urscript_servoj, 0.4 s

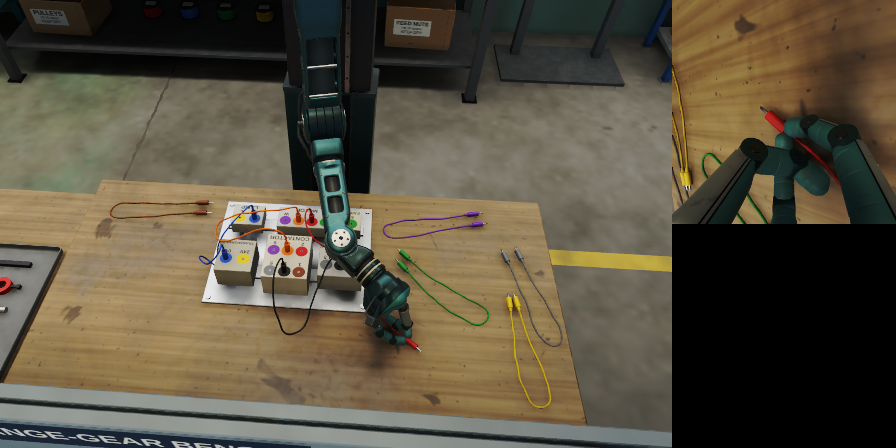R joints -16 5 65 93 -35 76, 480 236 855, 35 46 -82, -49 -65 -58, 16, tips 0 29 106, 8 5 150, -9 5 150. Torso joints 829. Base. Camera 1019 159 1866, -63 -8 -77, -13 99 0
servoj([-0.2852, 0.0875, 1.1281, 1.6204, -0.6142, 1.3234])
rq_move(227)
set_thumb([0.000, 0.029, 0.106])
set_index([0.008, 0.005, 0.150])
set_middle([-0.009, 0.005, 0.150])
set_torso([0.829])
set_base([0.000, 0.000, 0.0000])

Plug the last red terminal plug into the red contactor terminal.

servoj([-0.2862, 0.0995, 1.0929, 1.6468, -0.6141, 1.2891])
rq_move(253)
set_thumb([0.000, 0.029, 0.105])
set_index([0.002, 0.002, 0.147])
set_middle([-0.003, 0.002, 0.147])
set_base([0.000, 0.000, 0.0001])
